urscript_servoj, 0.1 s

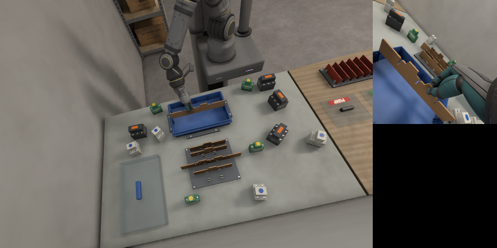R joints 49 10 -9 132 67 41 -114, 334 -223 105, 5 5 -100, 100 7 5, 0, tips 13 34 105, 17 46 106, 4 45 106. Torso joints 536. Base. Camera 781 -211 773, -48 -5 -87, 19 97 -17
servoj([0.8486, 0.1751, -0.1582, 2.2960, 1.1722, 0.7102, -1.9975])
rq_move(255)
set_thumb([0.013, 0.034, 0.105])
set_index([0.017, 0.046, 0.106])
set_middle([0.004, 0.045, 0.106])
set_torso([0.536])
set_base([0.000, 0.000, 0.0000])

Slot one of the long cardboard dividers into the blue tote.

servoj([0.8496, 0.1801, -0.1545, 2.3066, 1.1961, 0.6938, -2.0314])
set_thumb([0.014, 0.042, 0.102])
set_index([0.017, 0.041, 0.103])
set_middle([0.003, 0.041, 0.104])
